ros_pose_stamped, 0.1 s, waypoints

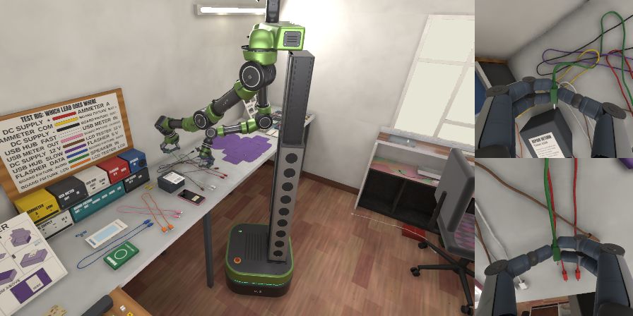R 385 -117 842, -5 -1 -100, -55 -83 4, 6, tips 0 -10 127, 12 12 130, -12 15 130. L 633 -121 943, 32 -15 -93, -87 -43 -23, 5, tips 0 12 128, 12 -10 130, -12 -10 131. Base. Camera 85 1298 1757, 6 -86 -50, -100 -8 2
right_pose: {position: {x: 0.3847, y: -0.1167, z: 0.8418}, orientation: {x: 0.957, y: -0.289, z: -0.024, w: 0.013}}
right_gripper: {position: 0.0063}
right_thumb: {thumb_x: 0.0000, thumb_y: -0.0095, thumb_z: 0.1275}
right_index: {index_x: 0.0115, index_y: 0.0124, index_z: 0.1302}
right_middle: {middle_x: -0.0115, middle_y: 0.0154, middle_z: 0.1296}
left_pose: {position: {x: 0.6334, y: -0.1210, z: 0.9430}, orientation: {x: -0.827, y: 0.532, z: -0.178, w: 0.027}}
left_gripper: {position: 0.0054}
left_thumb: {thumb_x: 0.0000, thumb_y: 0.0122, thumb_z: 0.1277}
left_index: {index_x: 0.0115, index_y: -0.0104, index_z: 0.1303}
left_middle: {middle_x: -0.0115, middle_y: -0.0102, middle_z: 0.1306}
base: {forward: 0.0000, left: 0.0000, turn_left: 0.000}

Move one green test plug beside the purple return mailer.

right_pose: {position: {x: 0.4053, y: -0.1499, z: 0.8764}, orientation: {x: 0.954, y: -0.298, z: -0.016, w: 0.017}}
right_gripper: {position: 0.0000}
right_thumb: {thumb_x: 0.0000, thumb_y: -0.0064, thumb_z: 0.1263}
right_index: {index_x: 0.0115, index_y: 0.0085, index_z: 0.1284}
right_middle: {middle_x: -0.0115, middle_y: 0.0140, middle_z: 0.1287}
left_pose: {position: {x: 0.6331, y: -0.1214, z: 0.9429}, orientation: {x: -0.828, y: 0.534, z: -0.171, w: 0.026}}
left_gripper: {position: 0.0000}
left_thumb: {thumb_x: 0.0000, thumb_y: 0.0088, thumb_z: 0.1261}
left_index: {index_x: 0.0115, index_y: -0.0056, index_z: 0.1275}
left_middle: {middle_x: -0.0115, middle_y: -0.0053, middle_z: 0.1277}
base: {forward: 0.0004, left: 0.0001, turn_left: 0.000}
